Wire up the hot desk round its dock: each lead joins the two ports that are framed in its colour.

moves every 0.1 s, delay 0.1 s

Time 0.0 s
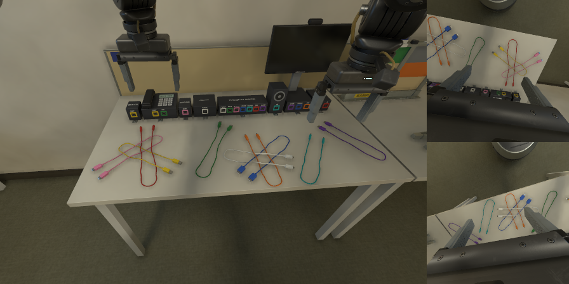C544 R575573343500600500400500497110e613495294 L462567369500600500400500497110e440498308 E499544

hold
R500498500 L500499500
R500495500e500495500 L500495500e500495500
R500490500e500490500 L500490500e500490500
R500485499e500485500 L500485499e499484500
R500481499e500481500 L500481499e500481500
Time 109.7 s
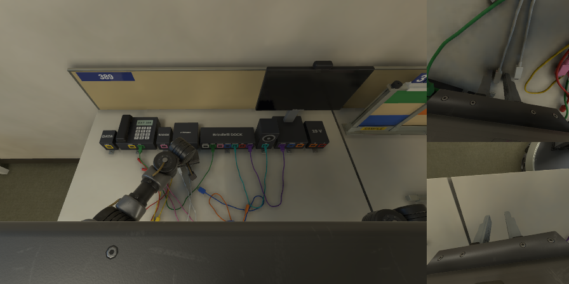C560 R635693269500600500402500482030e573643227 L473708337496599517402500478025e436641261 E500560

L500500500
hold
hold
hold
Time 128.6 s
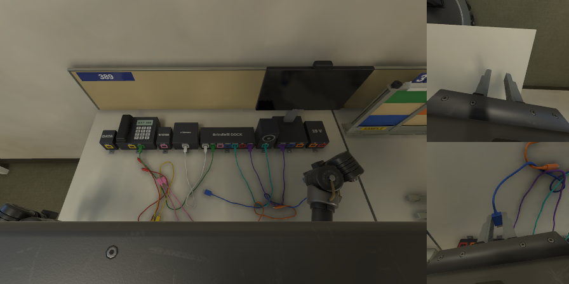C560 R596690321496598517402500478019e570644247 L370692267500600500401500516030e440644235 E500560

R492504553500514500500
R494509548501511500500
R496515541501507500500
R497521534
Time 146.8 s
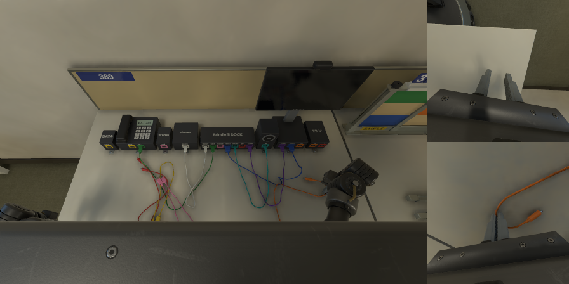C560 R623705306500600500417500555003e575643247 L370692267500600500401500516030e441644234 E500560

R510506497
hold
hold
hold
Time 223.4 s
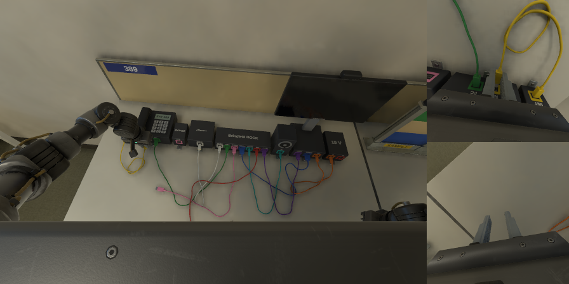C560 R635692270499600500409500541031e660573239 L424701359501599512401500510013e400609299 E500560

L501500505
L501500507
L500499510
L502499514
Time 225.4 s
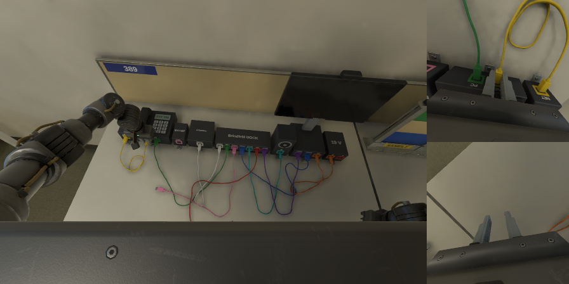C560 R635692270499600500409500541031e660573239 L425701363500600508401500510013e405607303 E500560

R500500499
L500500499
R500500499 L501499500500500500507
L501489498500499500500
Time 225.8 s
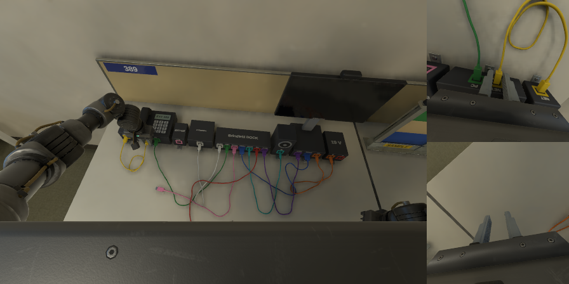C560 R635692270499600500409499541031e660573239 L425700363500600508401500510021e404608304 E500560

L501478495501497499500e482495494
L502480486508493498500
L504487478514488496500
L505492473518485495500
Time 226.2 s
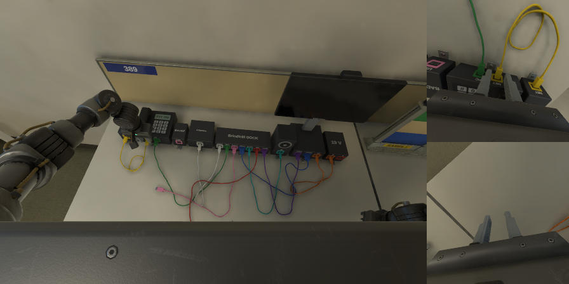C560 R635692269499600500409499541031e659573238 L426694359501599515400501503028e392610293 E500560

L506491473519483494500
L511494466518476493500
L517496457516467493500
L521498452511461493500
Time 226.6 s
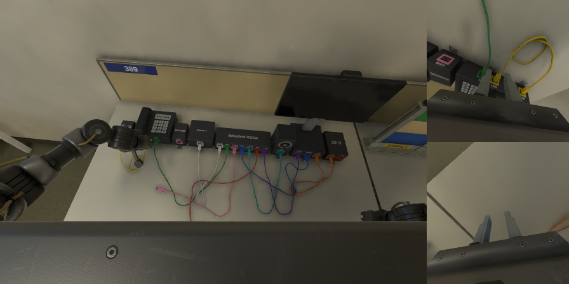C560 R635692269499600500409500541031e660573239 L430691346500592540404511474028e382618271 E500560

L522499452506459494500
L523501454499458495500
L523504452492456495500
L520511454485458497500
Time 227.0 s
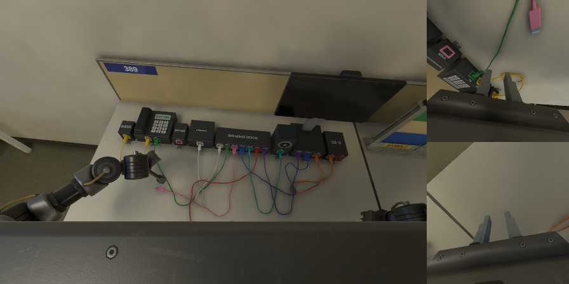C560 R635692270499600500409500541031e660573239 L439690327483590540435520427028e398634252 E500560

L519518455479462499500
L516518464483474500500
L511515476491486501500
L504510488
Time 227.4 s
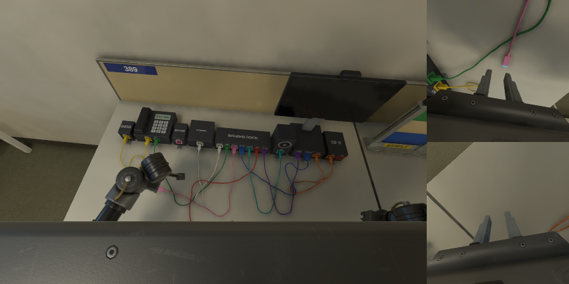C560 R635692270499600500409499541031e659573239 L445696311474596508475501403028e420642242 E500560

hold
hold
hold
hold
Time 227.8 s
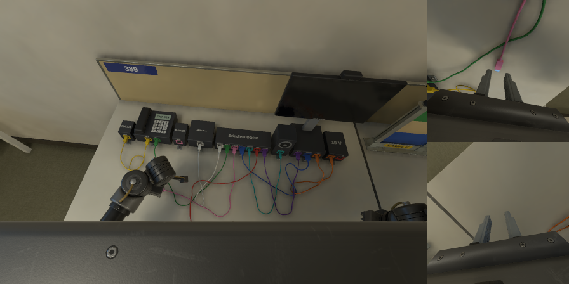C560 R635692270499600500409500541031e660573239 L447698309473596506478500402028e421642242 E500560

L501500500
hold
L501500500
hold
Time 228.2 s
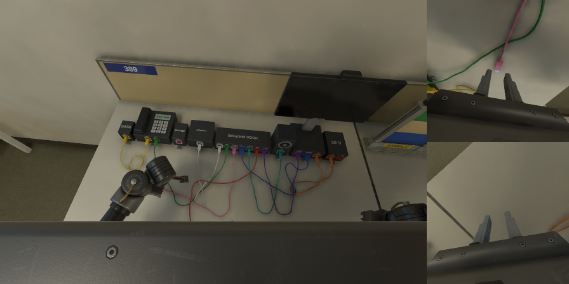C560 R635692269499600500409500541031e660573239 L447698309473596506478500402028e421642242 E500560

hold
hold
hold
L499511500499501497500
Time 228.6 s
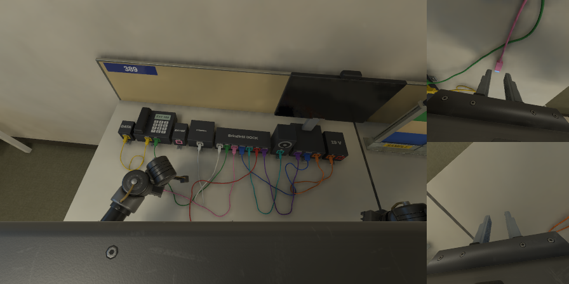C560 R635692270499600500409499541031e660573239 L447698309473596506478500402028e421642242 E500560

L499521500499501494500
L499524499
L499519500
L500511500
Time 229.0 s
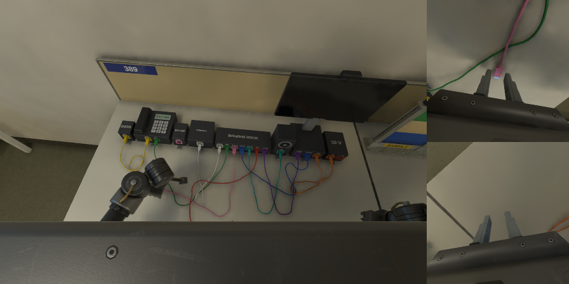C560 R635692270499600500409499541031e660573239 L447706309478597505477500403028e419642242 E500560

L500504500
hold
hold
L500500500500501500472
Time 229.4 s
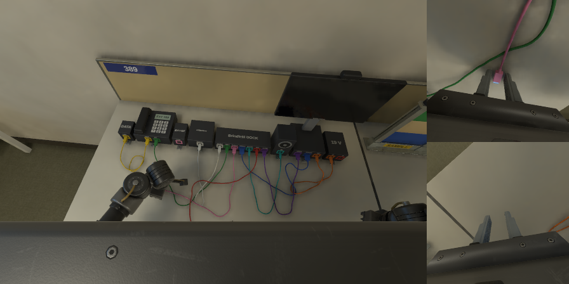C560 R635692270499600500409500541031e660573239 L447707309478597505477500403028e418642243 E500560

hold
hold
hold
hold
hold
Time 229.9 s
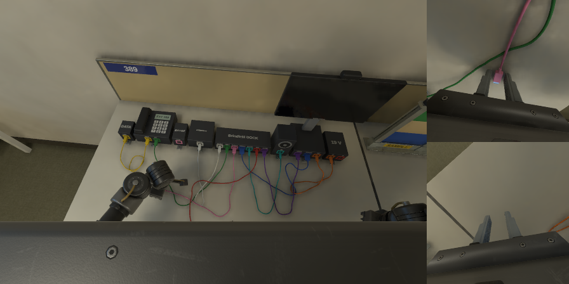C560 R635692270499600500409500541031e660573239 L447707309478597506476500403028e418642243 E500560

hold
hold
hold
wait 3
L500487500
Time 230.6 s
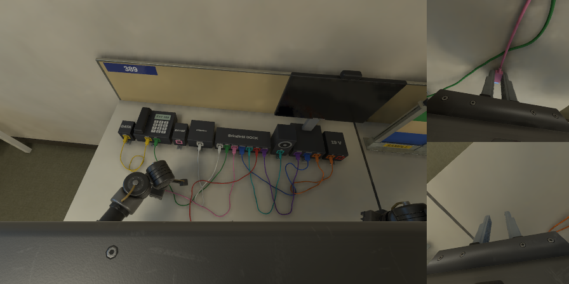C560 R635692270499600500409500541031e660573239 L447707309478597506476500403015e418642243 E500560

L500473501500502500500
L502462505500513500500
L505460511500525501500
L508470524500535502500e519502509
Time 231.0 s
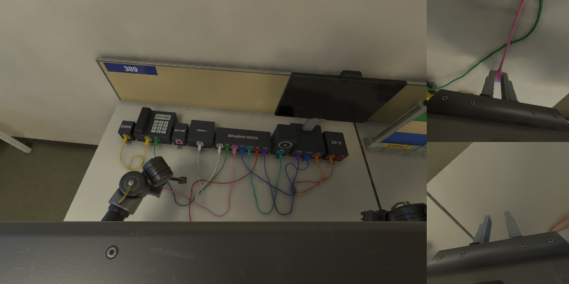C560 R635692270499600500409500541031e660573239 L447696311479597509464501407015e425643239 E500560

L511485535500540502500
L512495541501542501500
L512499540501543500500
L510500540501543500500
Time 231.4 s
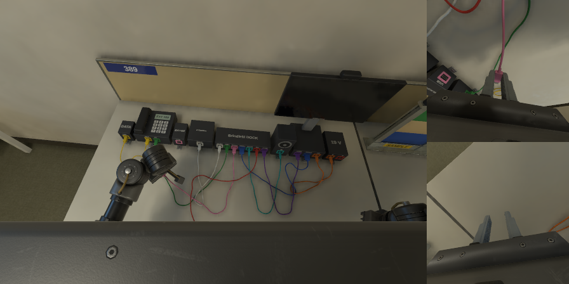C560 R635692269499600500409500541031e660573239 L452690324485597520419500441015e428643249 E500560

L511501540501542500500
L512505542502539500500
L513509543502534500500e479483551
L512515539501522500500e480481548
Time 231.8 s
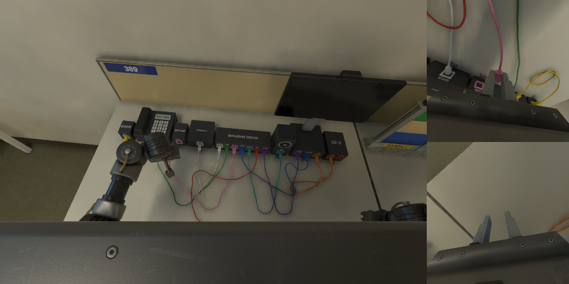C560 R635692270499600500409499541031e660573239 L457691342498596527400500496015e423638267 E500560

L511519531500510499500e490483537
L509520521
L505517513
L502510506
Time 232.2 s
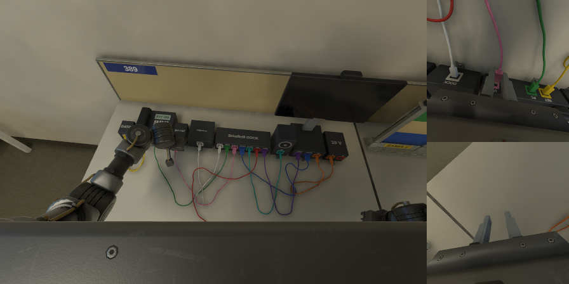C560 R635692269499600500409500541031e660573239 L461699354503596527401500511015e421633278 E500560

L500503502500499500500
hold
hold
hold
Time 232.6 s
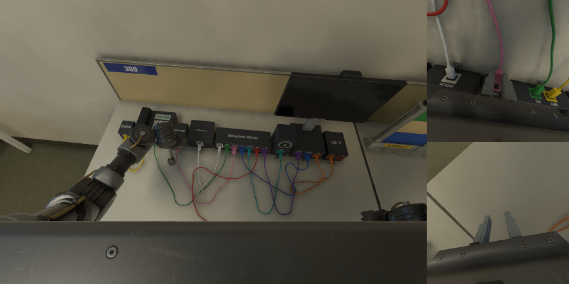C560 R635692270499600500409500541031e660573239 L461700355503596527400500510015e421632279 E500560

hold
hold
L499500499
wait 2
L500500500
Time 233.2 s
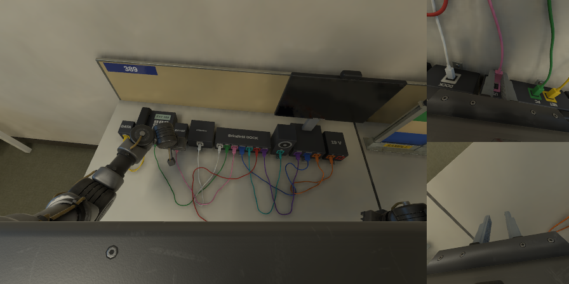C560 R635692270499600500409500541031e660573239 L461700355503596527400500510015e421633279 E500560

hold
L500500502
L501500505
L502500506
L501500506
L500500506
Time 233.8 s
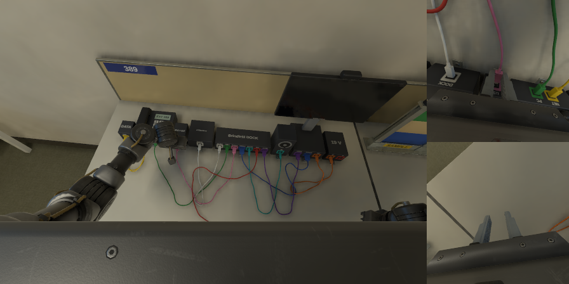C560 R635692269499600500409500541031e660573239 L461700356503596527400500510015e422632281 E500560

L500500507
L501500509
L501500513
L501500515
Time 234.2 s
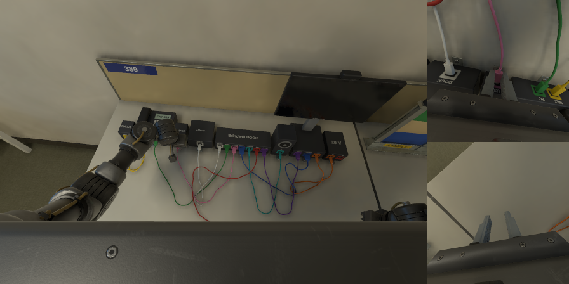C560 R635692270499600500409499541031e660573240 L462700359502596526400500510015e423630284 E500560

L502501516501500500500
L502501516
hold
L501501513
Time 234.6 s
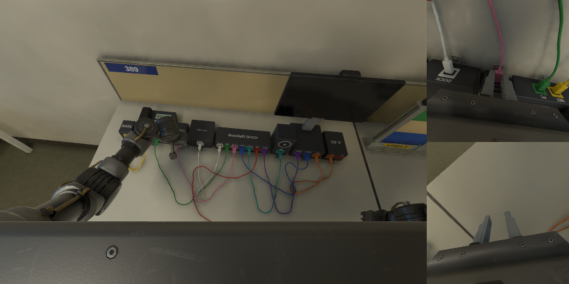C560 R635692271499600500409499541031e660574241 L462701362502597525401499511015e425630288 E500560

L500500507
L500500503
L500500500
L500500499
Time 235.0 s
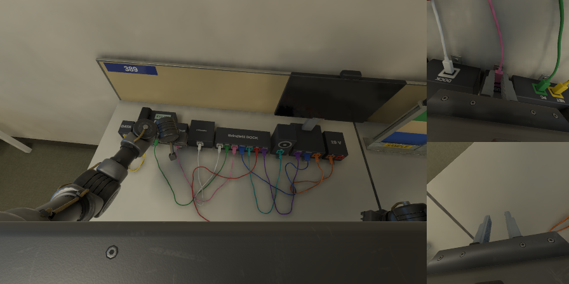C560 R635692270499600500409500541031e660573239 L461700359502597526401500510015e423631283 E500560

hold
L500500499
hold
hold
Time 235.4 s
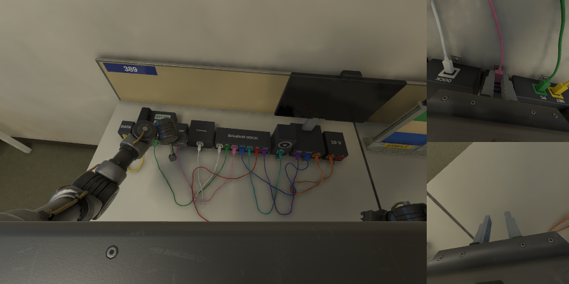C560 R635692269499600500409500541031e660573239 L461700359502596527401500510015e423631282 E500560

R500500500 L500500499500500500510
L500500499500500500508
hold
hold
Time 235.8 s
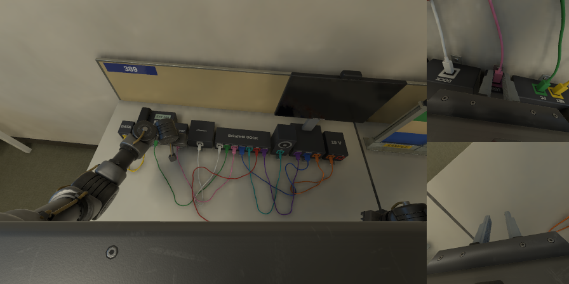C560 R635692270499600500409500541031e660573239 L461700359502596527401500510023e423631282 E500560

R495499499500501500494 L499494498500500500507
R487499497499503501500 L497482493
R478498495498506502500 L487476484501500500500
R472497494497508503500 L470479474505500500500
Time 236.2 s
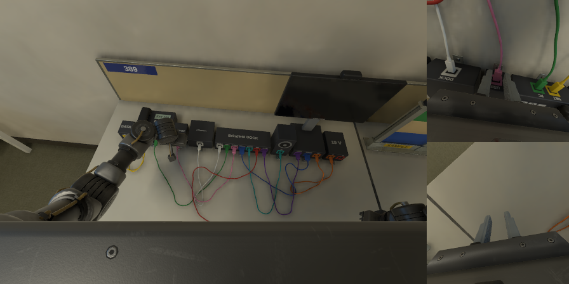C560 R632692269498600499410499544025e659575238 L461696357503596527401500510030e422633278 E500560

R466496493497509505500 L456486466509500501500
R461496493497510506500 L452493461512500504500e435498449
R456496494499511507500 L454497458510499506500e434490453
R454496497501513508500 L458500457503499506500e454490461
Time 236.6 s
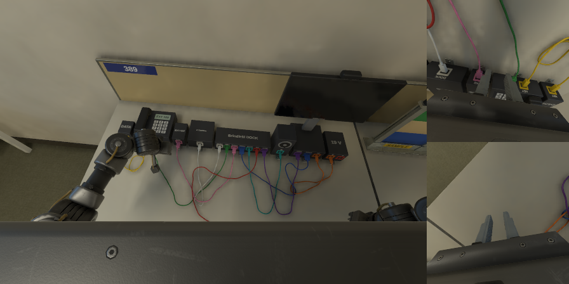C560 R617691266491599496417495556025e658579238 L444690343499592540401495510030e400633259 E500560

R451497500503514510500 L459501457496499506500e476496464
R451498505505515511500 L459501459493499506500e493501468
R448499508508516512500 L458501459491500506500e506507471
R446500511511517513500 L457502458489500504500e511508479
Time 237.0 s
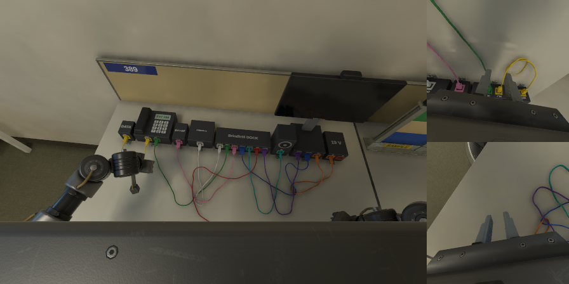C560 R597689267477597504432481571025e655586234 L427690325491593535401487509030e394633244 E500560

R447500513512518513500 L459503459489500502500e484492496
R450501515511517512500 L461503461489501501500e453471507
R451502516510516511500 L460503462489501500500e441460505
R449503516508516510500 L459502460489501497500e443455495
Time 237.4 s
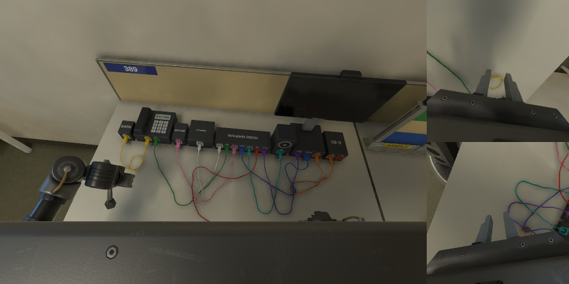C560 R575690272464590526457459580025e648598224 L411691309489597522402486512030e380624243 E500560

R447505513504516507500 L458502458490501496500e444449487
R447506509499516503500 L457501457492501495500e449445482
R447507506494515500500 L457501457493501495500e459448477
R450507502490514496500 L458501458493501495500
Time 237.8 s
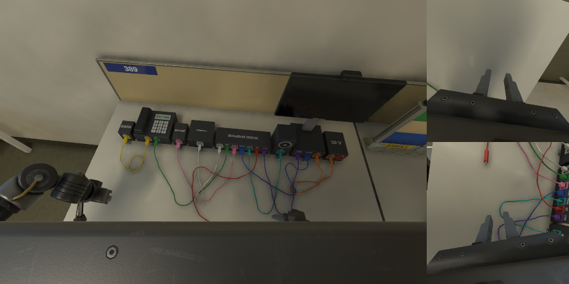C560 R553692277464586537480454587025e630618216 L393691291494599510401493515030e360603235 E500560

R452508500486513493500 L459501459494501495500
R455508496483512490500 L460501461495501497500
R459508495482511489500 L464501465496501499500
R463507493482510488500 L473501474
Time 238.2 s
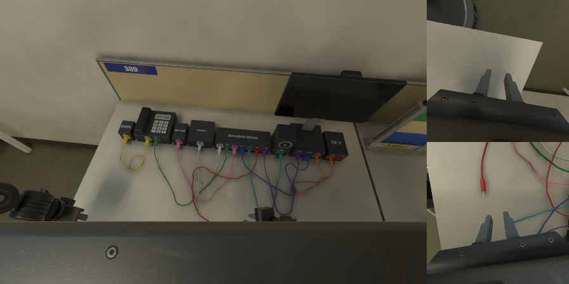C560 R534695276480595523493475596025e603635218 L377692274500600501401499517030e351587227 E500560

R468506493483509488500 L483500482
R474505495486507489500 L492500491
R480504495489506491500
R489501497494503495500 L500500500
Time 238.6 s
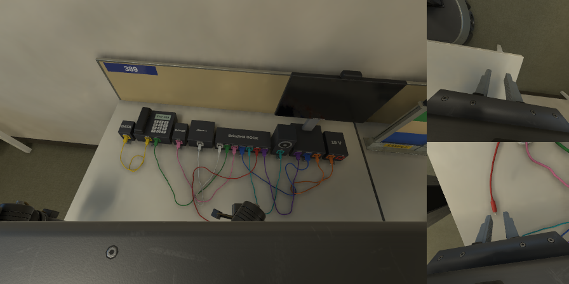C560 R521698274497600503503497600025e584642228 L370692268500600500401500517030e350581225 E500560

hold
hold
hold
hold
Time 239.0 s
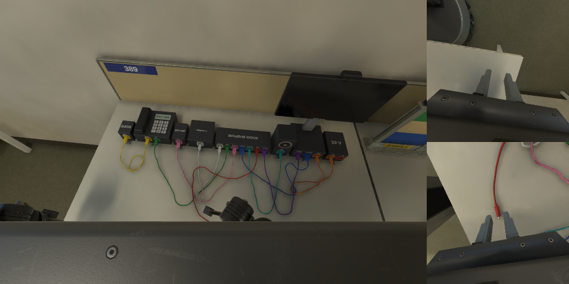C560 R519698273500600500504500600025e582643228 L370692268500600500401500517030e350582225 E500560

R499510499500500491500
R499520499499500483500
R502523502500500485500
R501520501
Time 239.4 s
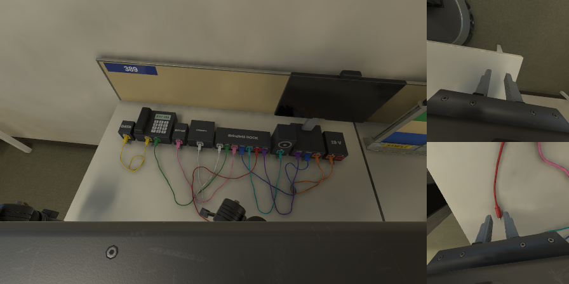C560 R519703273515599499504500600025e580643240 L370692268500600500401500517030e349582225 E500560

R501513499
R501505498500500500476
hold
R500500501
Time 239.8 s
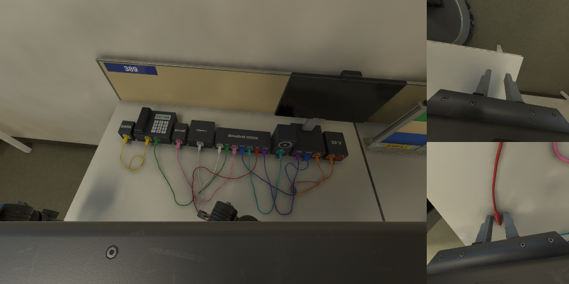C560 R519708273518598500504499600024e579643241 L370692268500600501401500517030e349582225 E500560

hold
hold
hold
hold
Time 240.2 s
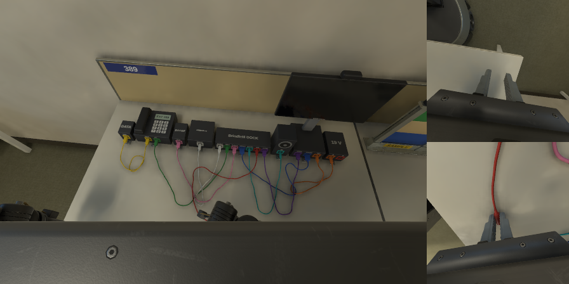C560 R519708273518598500504500600010e579643240 L370692268500600500401500517030e350582225 E500560

hold
R500487500
R501472500499499500500
R507462503499496500500
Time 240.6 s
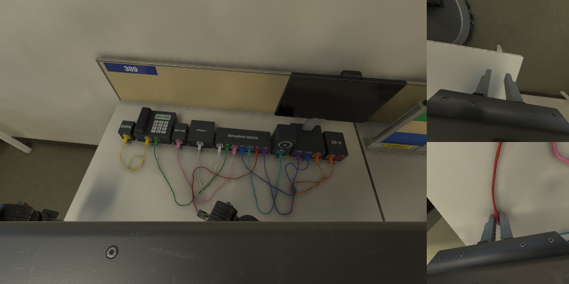C560 R519704273517598500504500600010e580643240 L370692268500600500401500517030e350582225 E500560

R517461506500492500500
R532473513500489499500
R545487519500487499500
R552495522500485500500e531493482
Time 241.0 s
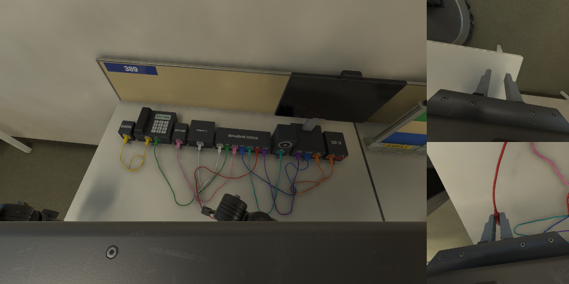C560 R528691277518598501492500600010e588642238 L370692268500600500401500517030e350582225 E500560

R554497521500483500500e529492478
R553498521500482500500
R553499522501481499500
R553499523501480499500
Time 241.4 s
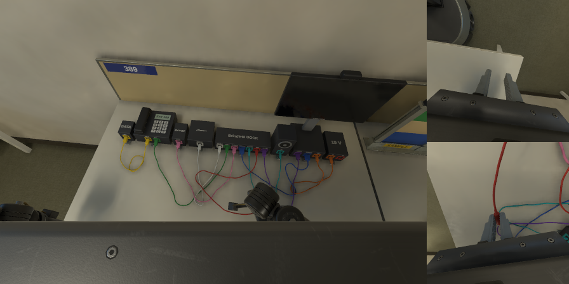C560 R550690286516599505468500595010e598639228 L370692268500600500401500517030e349582225 E500560

R552499523500479500500
R551500523500479500500
R552500523501478499500
R553500524501478499500
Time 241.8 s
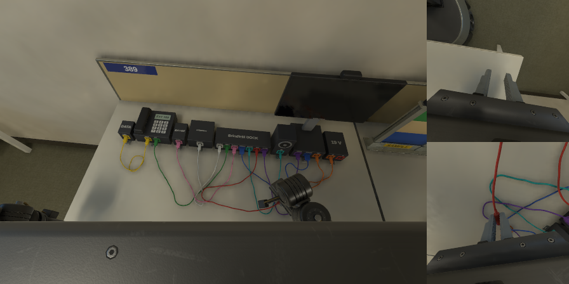C560 R571689296513599510441500581010e591639218 L370692268500600500401500517030e349582225 E500560

R553500524500478499500
R552501523500479499500
R553501523500479499500
R553501523500480499500
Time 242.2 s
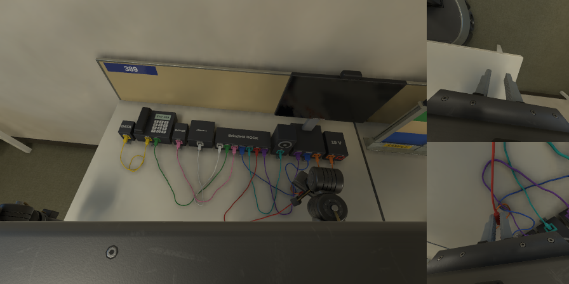C560 R594690305510599514419500559010e570643224 L370692268500600500401500517030e350582225 E500560

R552501523500480499500
R552501523500481500500
R551501523500482500500
R551500524500484499500
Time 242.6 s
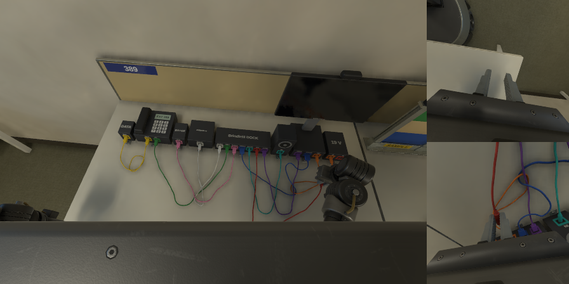C560 R615690314505599516406500534010e567644246 L370692268500600500401500517030e350582225 E500560

R551500524500485499500
R548503525500487500500
R541508526500490500500
R531514528500494500500
